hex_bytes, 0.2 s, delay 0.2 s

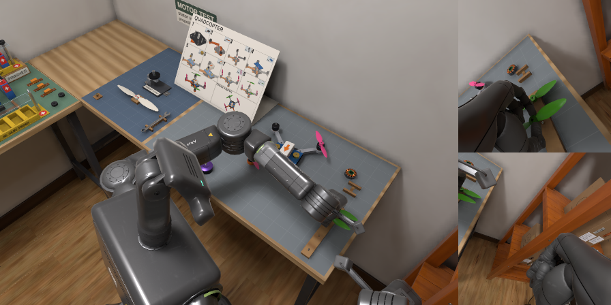R 322 768 222, 0 100 0, 85 0 52, 0, tips 21 44 80, 18 48 125, 6 43 74, -10 40 66, -22 39 60. L 297 899 513, 0 100 0, -66 0 -75, 3, tips 18 -33 106, 19 -59 108, 7 -44 65, -9 -40 58, -21 -40 53. Base. Camera 935, 0 76 65, 100 0 0

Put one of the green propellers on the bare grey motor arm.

800800800800800800FFF8008008008008008008008008008008008008008008007FF8037F8800800800FFF8008008008008008008007F67F38057E97F97FB7F37F0800800800
